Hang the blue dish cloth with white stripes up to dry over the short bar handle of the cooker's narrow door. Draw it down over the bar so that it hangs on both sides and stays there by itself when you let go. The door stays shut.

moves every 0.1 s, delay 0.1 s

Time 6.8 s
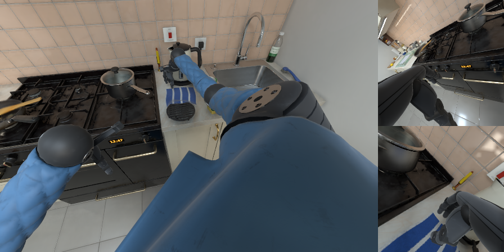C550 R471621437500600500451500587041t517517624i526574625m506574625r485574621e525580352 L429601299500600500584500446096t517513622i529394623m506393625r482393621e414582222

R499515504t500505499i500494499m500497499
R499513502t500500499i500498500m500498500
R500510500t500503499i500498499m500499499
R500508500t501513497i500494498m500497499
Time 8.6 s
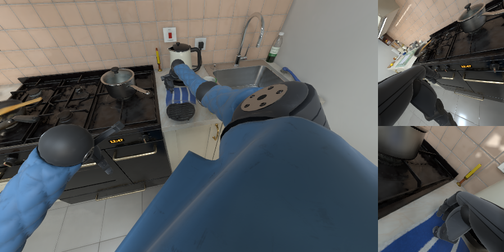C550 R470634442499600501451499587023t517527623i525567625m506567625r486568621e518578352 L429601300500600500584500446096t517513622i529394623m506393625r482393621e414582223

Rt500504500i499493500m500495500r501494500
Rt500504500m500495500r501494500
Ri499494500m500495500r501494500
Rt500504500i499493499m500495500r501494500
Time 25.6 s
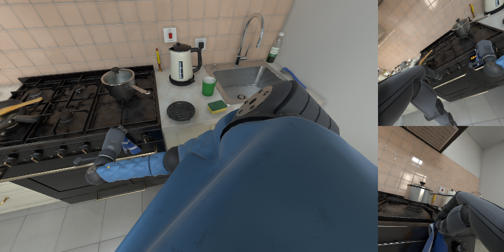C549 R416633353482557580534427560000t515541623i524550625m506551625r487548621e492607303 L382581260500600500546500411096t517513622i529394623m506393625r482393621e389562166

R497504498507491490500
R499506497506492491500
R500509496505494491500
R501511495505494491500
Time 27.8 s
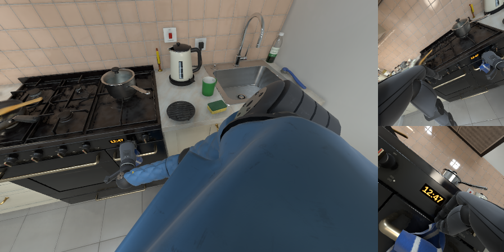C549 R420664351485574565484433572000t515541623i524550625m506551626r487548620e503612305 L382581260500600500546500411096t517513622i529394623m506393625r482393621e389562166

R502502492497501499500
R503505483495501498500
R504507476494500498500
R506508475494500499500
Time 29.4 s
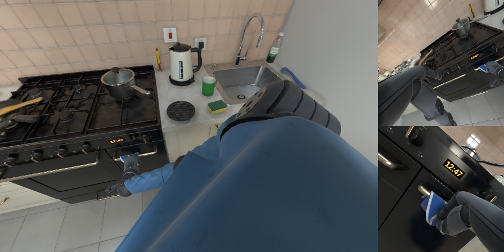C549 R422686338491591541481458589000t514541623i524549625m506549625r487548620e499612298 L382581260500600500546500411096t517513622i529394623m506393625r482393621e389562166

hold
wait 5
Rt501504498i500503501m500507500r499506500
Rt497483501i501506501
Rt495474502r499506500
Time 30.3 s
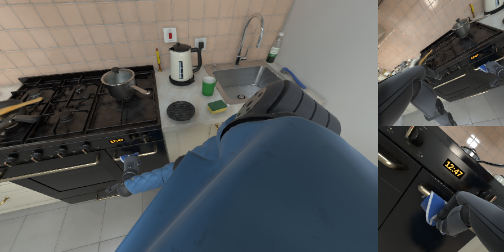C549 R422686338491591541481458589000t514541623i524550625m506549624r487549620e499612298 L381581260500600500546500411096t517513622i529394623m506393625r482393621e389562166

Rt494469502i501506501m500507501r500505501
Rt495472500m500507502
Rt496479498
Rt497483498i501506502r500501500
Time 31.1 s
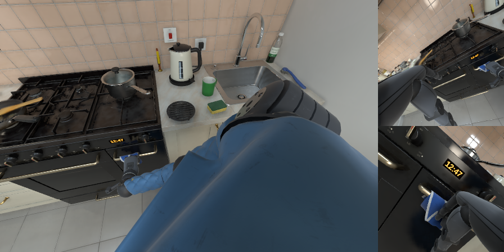C549 R422686338491591541481458589044t505493622i524558627m506550622r487556621e499612298 L381581260500600500546500411096t517513622i529394623m506393625r482393621e389562166

Ri500502500
hold
hold
Ri500498499
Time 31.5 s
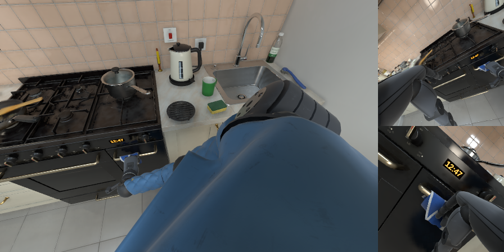C549 R422686338491591541481458589050t505489621i525562627m506550622r487556621e499612298 L381581260500600500546500411096t517513622i529394623m506393625r482393621e389562166

Ri500497499
R502499502i500497499
R502499498i500497498
R503498496
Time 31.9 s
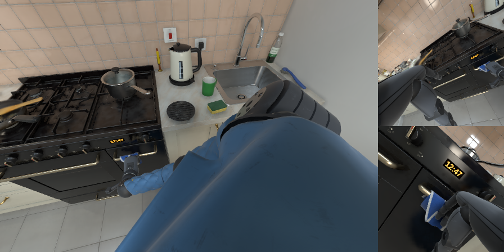C549 R423686338491591541481458588050t505489620i525559626m506551623r487556621e499612298 L381581260500600500546500411096t517513622i529394623m506393625r482393621e389562166

R503498494i500498499
R504497490
R504494485
R506488478
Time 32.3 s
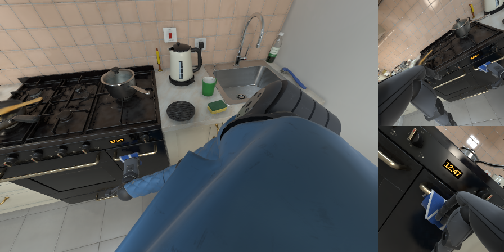C549 R424685334491591541481458589051t505489620i524556625m506556624r487556621e501613297 L382581260500600500546500411096t517513622i529394623m506393625r482393621e389562166

R508484471
R509481464
R510480460
R510480459
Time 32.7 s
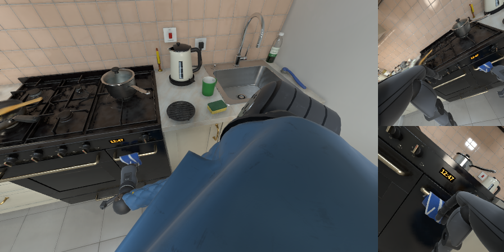C549 R427678320490591541481458589051t505489620i524556625m506556624r487556621e508616293 L381581260500600500546500411096t517513622i529394623m506393625r482393621e389562166

R509480461e506503487
R507483469e501501494
R506489478e498500499
R504494489e498499501
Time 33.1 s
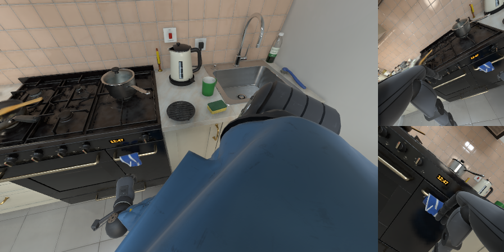C549 R430671304490591541481458589051t505489620i524556625m506556624r487556621e512618288 L381581260500600500546500411096t517513622i529394623m506393625r482393621e389562166

R502497497
hold
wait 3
R501500501
hold
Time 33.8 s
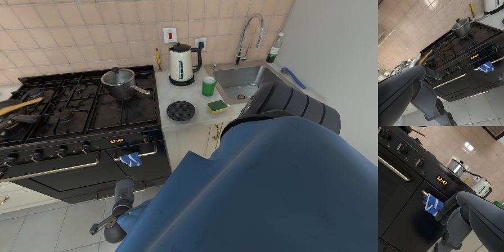C549 R430670302491591541481458589051t505489620i524556625m506556624r487556621e511618288 L381581260500600500546500411096t517513622i529394623m506393625r482393621e389562166

R501499500
hold
hold
hold
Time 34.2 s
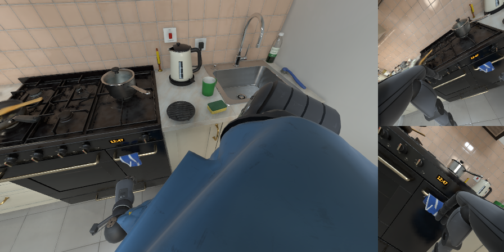C549 R430670302491591541481458589051t505489620i524556625m506556624r487556621e511618288 L381581260500600500546500411096t517513622i529394623m506393625r482393621e389562166

hold
hold
hold
hold
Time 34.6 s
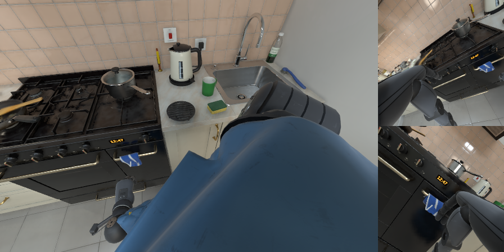C549 R430670302491591541481458589051t505489620i524556625m506556624r487556621e511618288 L381581260500600500546500411096t517513622i529394623m506393625r482393621e389562166

done
